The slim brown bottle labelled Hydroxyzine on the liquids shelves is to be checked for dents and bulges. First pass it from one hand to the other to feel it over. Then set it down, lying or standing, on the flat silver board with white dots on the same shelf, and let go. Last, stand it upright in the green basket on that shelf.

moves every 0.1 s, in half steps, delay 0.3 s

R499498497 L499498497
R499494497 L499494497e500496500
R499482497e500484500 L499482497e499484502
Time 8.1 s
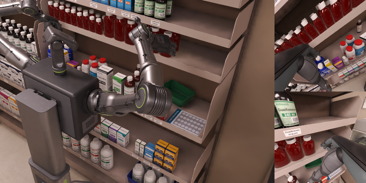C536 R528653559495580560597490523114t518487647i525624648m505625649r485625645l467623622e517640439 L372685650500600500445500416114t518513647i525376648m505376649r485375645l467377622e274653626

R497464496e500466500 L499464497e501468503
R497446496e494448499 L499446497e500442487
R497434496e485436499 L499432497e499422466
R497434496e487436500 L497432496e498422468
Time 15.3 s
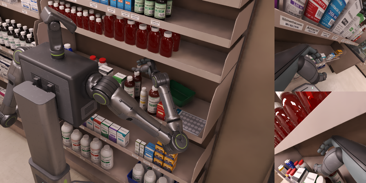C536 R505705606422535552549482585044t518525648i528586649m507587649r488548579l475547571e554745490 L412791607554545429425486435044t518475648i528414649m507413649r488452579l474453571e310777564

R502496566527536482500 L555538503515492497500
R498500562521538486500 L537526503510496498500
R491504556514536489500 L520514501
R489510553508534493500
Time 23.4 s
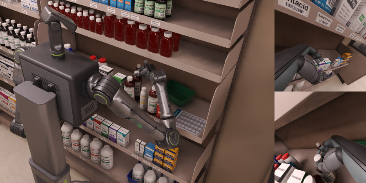C536 R507721611429555544553500585027t518533648i528578649m508578649r488548577l474547570e547755508 L430804608561553441431500428044t518475648i528414649m507413649r488452579l474453571e339783547

Rt502514496r500501497l500501498
Rt502515496i499494498
R496498500t501516496i499493498m500492497r500501498l500500499
R496494500t501517496m500491497
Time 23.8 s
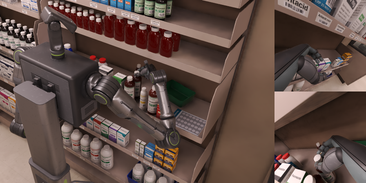C536 R507721611429555545553499585027t518533648i528577649m507577649r488548573l475548566e547755508 L430804608561553441431500428044t518475648i528414649m507413649r488452579l474453571e339783547

R495490502t501518495i499492498l500500499
R492488503t501519495i499491498m499491497r500501499
R485486508500502500500t501520495r499501498l500501498
R478486513t503521494i499489497m499490496r499501497
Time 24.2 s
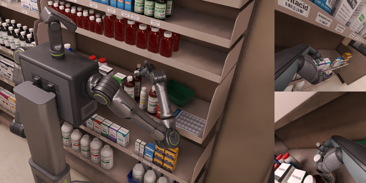C536 R507721611429555544553500585026t519533648i528577649m508576649r488549571l474548565e547755508 L430804608561553441431500428044t518475648i528414649m507413649r488452579l474453571e339783547

R471488517t504522494m499489496
R468492519502502501500t505522493i499488496m500488495l501500499
R468496519502504501500t505523493
R472500515t505524492i499487496
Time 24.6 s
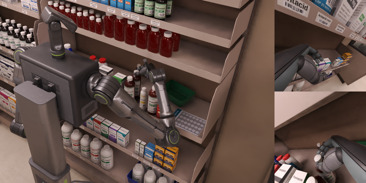C536 R506720612429555545553500584025t516534648i528578649m507576649r488550569l474549563e546756512 L430804608561553441431500428044t518475648i528414649m507413649r488452579l474453571e339783547

R479504510t505526492i498487496m499488495
R487506504
R493506501t506528491i498486496m499487495r500501499l500500499
R496504498
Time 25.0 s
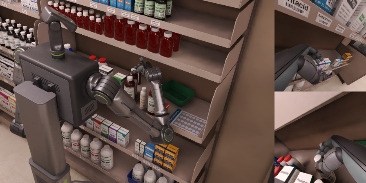C536 R501719616430554546555499584024t516534648i528577649m508575649r488550568l474549562e539761521 L430804608561553441431500428044t518475648i528414649m507413649r488452579l474453571e339783547

hold
hold
hold
R499504502t503519494i498490497m499492496
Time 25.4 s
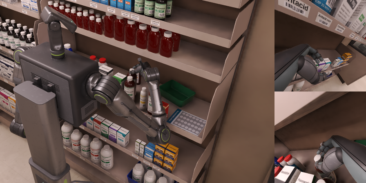C536 R499720616430554547555499583024t517534648i529577649m508575649r488551567l474549561e536764523 L430804608561553441431500428044t518475648i528414649m507413649r488452579l474453571e339782547

Rt500505499i499498499m500498499
Rt499500500i500501500m500501500
Rt499499500
Rm500502501
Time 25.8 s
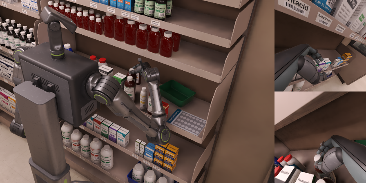C536 R499721616430554547555499583024t519534648i529577649m508574648r488551567l474549561e536764523 L430804608561553441431500428044t518475648i528414649m507413649r488452579l474453571e339783547

Rt498500500i500501500
Rt498497500i500504500m500504500
Rt498493499i500507500m500508500r500499502l500499502
Rt499489499i500509500m500511500r501496504l501498506
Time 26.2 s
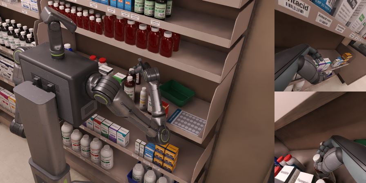C536 R500721617430554547555499583028t519532648i529579649m508575649r488551567l474549561e536764523 L430804608561553441431500428044t518475648i528414649m507413649r488452579l474453571e339783547

R496498498t499491499i499506500m500509500r500498507l501498506
Rt500494499m500505500r500499504l501499503
Rt501498500r500500503l500500502
R499496497t501500500r500500502l500500502
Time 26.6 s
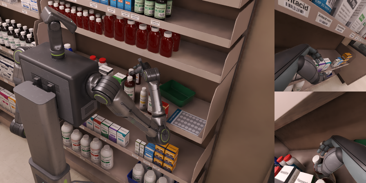C536 R500721617430554547555500583042t517524648i529586649m508584649r488549569l474548563e536764523 L430804608561553441431500428044t518475648i528414649m507413649r488452579l474453571e339783547

R503492495503500499500t501502500r500500502
R512484490504500500500t501503500r500500502l501500502
R523476481508500502500t502504501r500500502l501500502
R535466471510502503500t502505501r500500503
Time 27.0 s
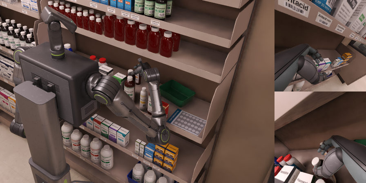C536 R500721616430554547555499583053t517517647i528589649m508588649r488548574l474547568e536764523 L430804608561553441431500428044t518475648i528414649m507413649r488452579l474453571e339783547

R545456460513502505500
R549448453516504504500l500500501
R553446462522508500500t500501500
R552444482530514495500t499500500
